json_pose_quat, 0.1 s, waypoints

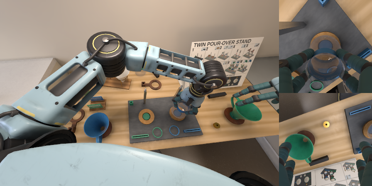R 364 -378 1021, 0 0 -100, 0 100 0, 112, tips 19 -66 131, 19 66 131, -19 66 131, -19 -66 131. L 363 -160 895, 0 0 -100, -46 -89 0, 35, tips 19 25 130, 19 -26 131, -19 -28 131, -19 28 131. Base. Head 12 57. Camera 121 11 1335, 53 11 -84, 20 -98 0
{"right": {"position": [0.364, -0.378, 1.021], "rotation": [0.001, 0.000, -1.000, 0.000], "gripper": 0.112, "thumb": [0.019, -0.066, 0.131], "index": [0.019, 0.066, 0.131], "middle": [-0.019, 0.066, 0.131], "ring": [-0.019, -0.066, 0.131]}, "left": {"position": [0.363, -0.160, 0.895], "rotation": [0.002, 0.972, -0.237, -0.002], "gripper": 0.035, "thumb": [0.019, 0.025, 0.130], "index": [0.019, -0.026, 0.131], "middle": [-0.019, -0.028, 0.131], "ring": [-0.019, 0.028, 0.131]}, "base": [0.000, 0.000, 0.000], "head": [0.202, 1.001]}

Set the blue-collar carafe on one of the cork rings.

{"right": {"rotation": [0.000, 0.000, -1.000, 0.001]}, "left": {"position": [0.363, -0.160, 0.891], "rotation": [0.004, 0.971, -0.237, 0.001], "gripper": 0.021, "thumb": [0.019, 0.018, 0.129], "index": [0.019, -0.016, 0.128], "middle": [-0.019, -0.013, 0.127], "ring": [-0.019, 0.014, 0.127]}, "head": [0.203, 0.997]}
